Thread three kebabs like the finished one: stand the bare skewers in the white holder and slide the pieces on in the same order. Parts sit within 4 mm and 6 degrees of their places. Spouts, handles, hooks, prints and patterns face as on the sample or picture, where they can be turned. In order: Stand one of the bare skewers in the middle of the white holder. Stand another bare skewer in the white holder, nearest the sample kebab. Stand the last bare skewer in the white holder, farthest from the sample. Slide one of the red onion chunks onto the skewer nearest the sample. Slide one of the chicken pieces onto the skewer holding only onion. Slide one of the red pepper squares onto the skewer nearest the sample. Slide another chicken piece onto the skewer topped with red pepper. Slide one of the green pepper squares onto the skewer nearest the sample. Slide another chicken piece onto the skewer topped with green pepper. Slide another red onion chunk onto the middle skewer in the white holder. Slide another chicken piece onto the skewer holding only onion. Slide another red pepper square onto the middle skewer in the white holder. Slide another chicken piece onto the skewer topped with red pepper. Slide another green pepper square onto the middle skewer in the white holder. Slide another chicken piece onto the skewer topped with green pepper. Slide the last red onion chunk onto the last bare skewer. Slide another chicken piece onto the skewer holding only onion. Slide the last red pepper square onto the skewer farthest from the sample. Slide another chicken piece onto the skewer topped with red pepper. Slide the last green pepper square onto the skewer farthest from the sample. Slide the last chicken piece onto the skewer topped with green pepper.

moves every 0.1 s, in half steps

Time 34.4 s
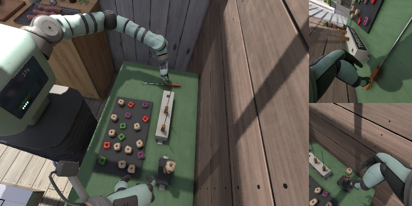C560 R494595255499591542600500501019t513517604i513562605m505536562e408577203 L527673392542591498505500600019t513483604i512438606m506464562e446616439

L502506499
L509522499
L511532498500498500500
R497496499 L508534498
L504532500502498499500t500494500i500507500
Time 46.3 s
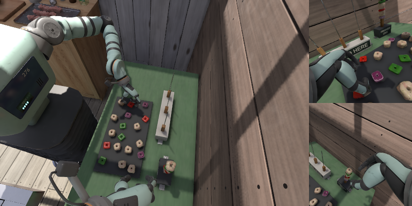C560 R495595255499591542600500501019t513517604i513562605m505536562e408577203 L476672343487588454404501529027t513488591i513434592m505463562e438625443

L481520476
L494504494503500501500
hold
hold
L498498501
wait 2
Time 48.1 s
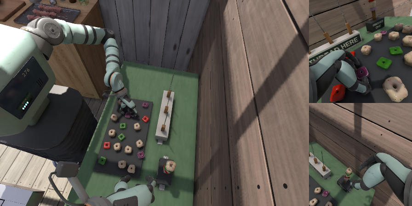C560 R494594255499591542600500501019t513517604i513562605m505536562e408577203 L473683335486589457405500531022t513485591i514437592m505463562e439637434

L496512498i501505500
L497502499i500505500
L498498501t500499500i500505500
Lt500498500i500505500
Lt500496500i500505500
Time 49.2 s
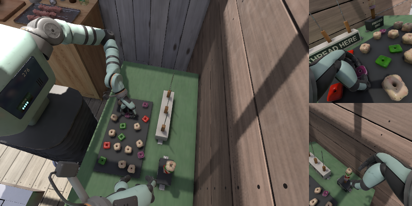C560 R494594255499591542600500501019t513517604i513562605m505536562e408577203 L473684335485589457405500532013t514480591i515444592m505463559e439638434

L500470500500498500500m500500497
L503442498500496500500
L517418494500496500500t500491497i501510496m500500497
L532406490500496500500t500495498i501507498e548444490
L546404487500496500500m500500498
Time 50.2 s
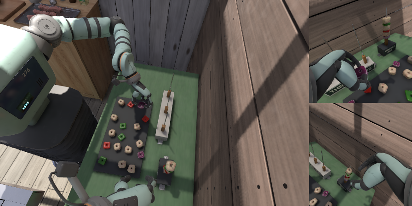C560 R494594255499591542600500501019t513517604i513562605m505536562e408577203 L494643329489589456403500524014t515480591i514444592m505462553e458615426

L557410482500496500500
L560412480499496498500
L567422476499494498500
L572438473499494498500t500493497i502509496
L565464472499496498500t500492496i502510495
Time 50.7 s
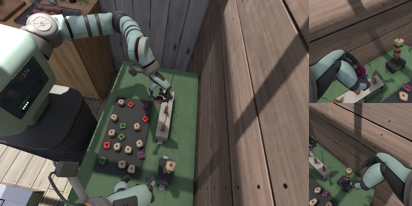C560 R494594255500591542600500501019t513517604i513562605m505536562e408577203 L512622322490589455402499520014t515480591i515444592m505462553e466603414

L551486476499496498500t500491496i502511495
L527496486t501489496i502512494
Lt500488495i502513493
hold
hold
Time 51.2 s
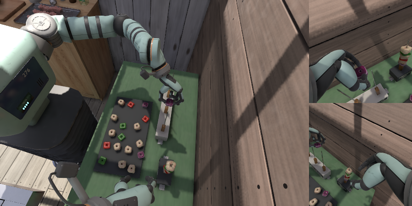C560 R494594255499591542600500501019t513517604i513562605m505536562e408577203 L519621319491589455402500519013t514480591i515445592m505462553e468602408

hold
hold
L497498488
L493500474
L490500468
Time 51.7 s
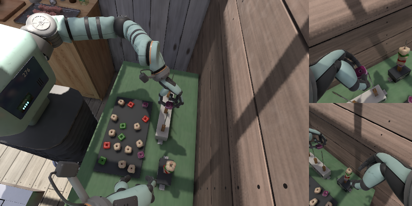C560 R494595255499591542600500501019t513517604i513562605m505536562e408577203 L519621315492589455402500519013t514480591i515445592m505462553e469602406

L491498473
L493498485
hold
L498496501500500500500
hold
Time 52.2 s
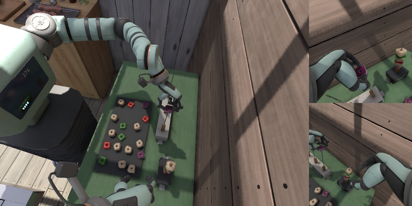C560 R494594255499591542600500501019t513517604i513562605m505536562e408577203 L518621312492589455402500519013t514480591i515445592m505462553e470602403

L498498504
L498506504
L497514502
L497522502
L498526504
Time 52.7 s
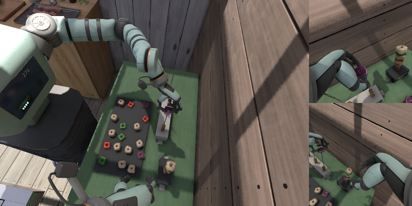C560 R494594254500591542600500501019t513517604i513562605m505536562e408577203 L518625312492589455402500519012t514479591i515446591m505462553e470604403

L497516502
Lt501489496i501511496
hold
hold
L501526502
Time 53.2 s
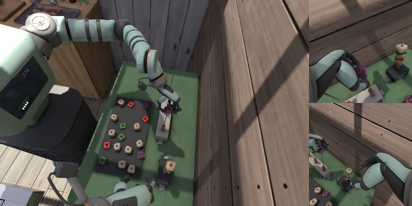C560 R494594254500591542600500501019t513517604i513562605m505536562e408577203 L518627312492589455402500519012t514479591i515446591m505462553e470605403

L499550503
L498564501
L498570501
L498574501
L498574501
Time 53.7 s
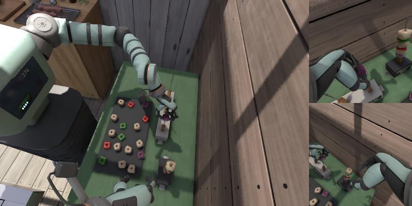C560 R494594254500591542600500501019t513517604i513562605m505536562e408577203 L518643312492589455402500519012t515479591i515446591m505462553e468614404

L498574501
L498574501
L498568501
L498560501
L498546501
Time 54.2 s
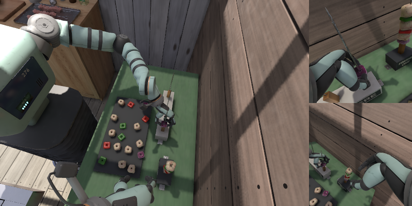C560 R494594254500591542600500501019t513517604i513562605m505536562e408577203 L518659312492589455402500519012t515479591i515446591m505462553e465624403

L497530502
L498518504
L499508503
L499500503
L498494501
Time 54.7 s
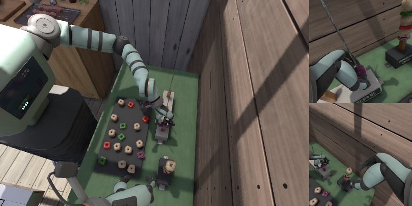C560 R494594254500591542600500501019t513517604i513562605m505536562e408577203 L518661312492589455402500519012t515479591i515446591m505462553e465625403

L498492501
Lt500491495i502509497
Lt500494496i501506498
Lt500495497i501505499
hold
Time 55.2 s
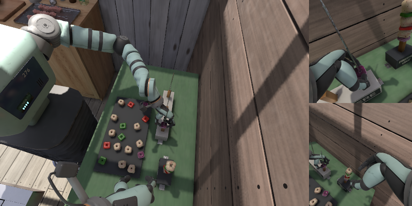C560 R494594254500591542600500501019t513517604i513562605m505536562e408577203 L518660312492589455402500519012t514479591i515445592m505462553e465625403

Lt500496497
L498496504
hold
hold
hold
Lt500497499i500505499
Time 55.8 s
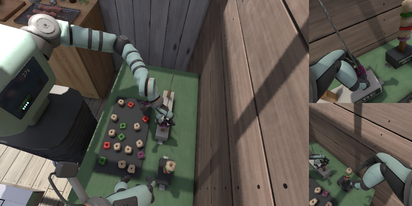C560 R494594254499591542600500501019t513517604i513562605m505536562e408577203 L518660312492589455402500519013t514479591i515445592m505462553e465625403

Lt501500504i499497507m500501501
Lt499512512i498482513m500501504
Lt498524512i497472510m500500506
Lt500526507i500475504m500499506
Lt500519501m500500505
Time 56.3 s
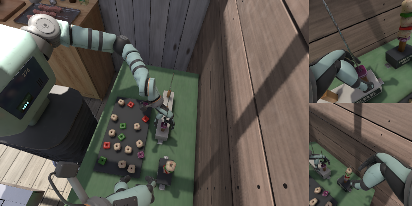C560 R494594254499591542600500501019t513517604i513562605m505536562e408577203 L518660312492589455402500519047t513500604i512418605m506463558e465625403

Lt499510499i501495499m500501504
Lt499504499i500497499
Lt499502499i500497499
hold
hold
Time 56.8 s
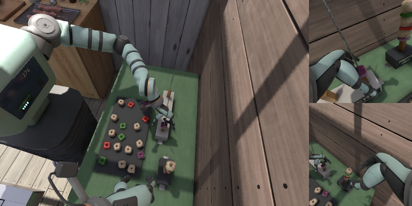C560 R494594254499591542600500501019t513517604i513562605m505536562e408577203 L518660312492589455402500519060t513510603i513411604m505464562e465625403

Lt500501500
hold
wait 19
L495476515506500499500t500490501i500510501
L487454529511502498500t500484501i500516501
L466450537511510498500t500485501i500515501
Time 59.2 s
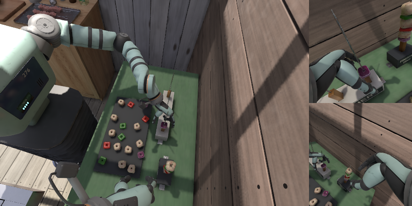C560 R495595254499591542600500501019t513517604i513562605m505536562e408577203 L517656315492591459402500519047t513502604i513421605m505464562e465622405

L443458537509522499500t500488500i500513500
L430472531503530501500t500494500i500506500
L427484523499534503500t500494500i500505500
L431482518498536504500i500503500
L439474516498538504500t500490499i500509499m500500498
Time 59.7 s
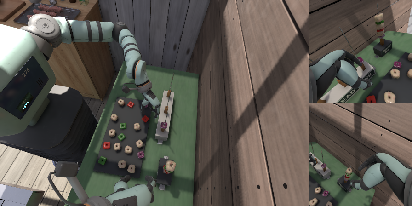C560 R494594255499591542600500501019t513517604i513562605m505536562e408577203 L500649322482592465410499544028t513489605i513433605m505464562e462617418

L458464511498538504500t500501500i500501500m499500500
L475460508498536504500t500501500i500498500
L486478504498536504500m500500501
L493502500497536502500
L496526498497536502500
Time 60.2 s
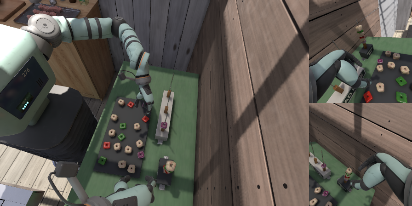C560 R494594255500591542600500501019t513517604i513562605m505536562e408577203 L493643324469591472431499572026t513488604i513434605m505464562e461614421

L498542497498536501500
L500556496498536501500
L502564492497536502500
L502572492497534502500
L500572493498534501500
